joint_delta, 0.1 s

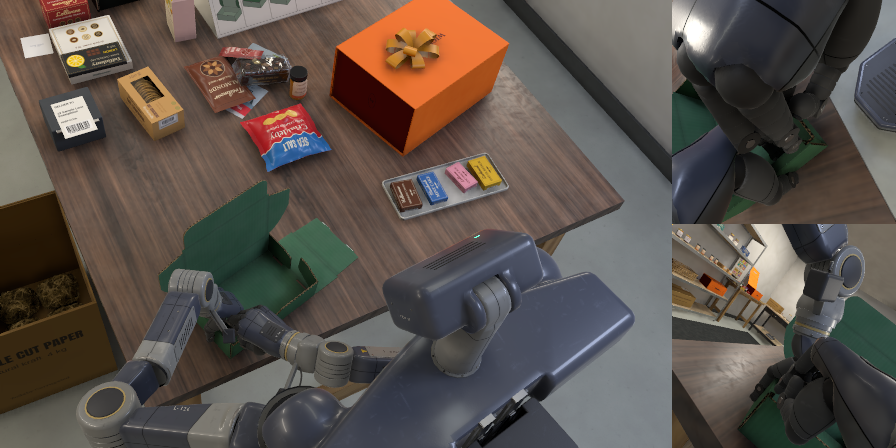R joints 61 1 -119 100 -52 -44 56, 417 113 79, 54 23 -81, 74 31 59, 0, tips 21 44 80, 17 51 125, 6 44 74, -10 40 66, -22 39 60. L joints 38 72 -104 83 85 -58 -44, 467 122 17, 4 31 -95, -4 95 31, 5, tips 16 -34 124, 25 -54 123, 8 -54 122, -10 -43 55, -22 -42 50. Torso joints 690. Base. Camera -179 476 1496, 41 -41 -82, -60 -80 10

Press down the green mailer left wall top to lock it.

R505489507480505511489500t500500500i502491497m500500500r500500500l500500500 L490502495494499491502495t498482494i496509496m498502499r500499500l500500500 T499
